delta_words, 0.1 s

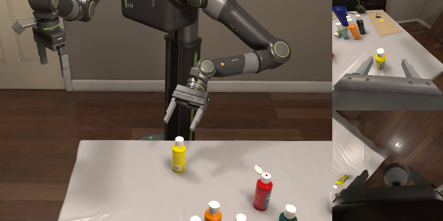R -338 521 1063, 0 100 0, -72 0 70, 110. L 52 675 988, -39 51 -76, -89 -1 46, 80. Camera 1575, 1 54 84, 100 -1 0

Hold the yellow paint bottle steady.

R right 0 tipaway 0 L right 18 down 29 away 6 tipnear 7 ccw 2 tipleft 3
